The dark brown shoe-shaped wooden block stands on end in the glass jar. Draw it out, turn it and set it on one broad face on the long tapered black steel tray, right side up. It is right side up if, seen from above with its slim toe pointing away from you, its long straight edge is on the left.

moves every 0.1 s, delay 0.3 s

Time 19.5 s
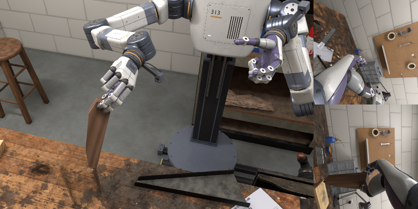C542 R468619380430542442537452420027t516524625i524566625m507566625r490543556l478542551e444628492 L556593395408484464472461588084t515503624i524404625m506404625r490460566l478461560e634662431

R526508511490490517500 L498507495506505499500
R525508511490490517500 L496512492509508498500
R526509511490490517500 L495517490512510497500
R525507511490490517500 L494519488514512496500
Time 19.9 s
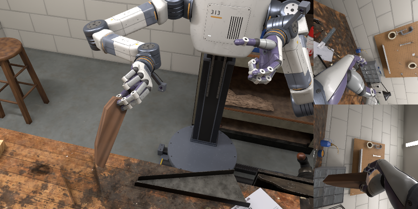C542 R478621384431518430557452433027t516524624i524566625m507566625r490543556l478542551e443633497 L555594394407486466474458587084t515503624i524404625m506404625r490460566l478461560e634662430

R525507511490491517500 L494520487515513496500
R524507511490491517500 L494520487514513497500
R524508511490491517500 L494520487515513497500
R524508511490490517500e500508508 L493520487515513496500
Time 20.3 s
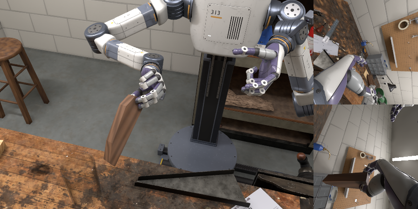C542 R487623388439497421573458445027t516524624i524566625m507566625r490543556l478542551e442637500 L553601391403494476483446583084t515503624i524404625m506403625r490460566l478461560e635662431

R524507510490490517500e500506506 L493519487515513496500
R524507510489490517500e500505505 L493520487515513496500
R524507509489490517500 L493521487515513496500
R524507509490490517500 L493520487515513496500
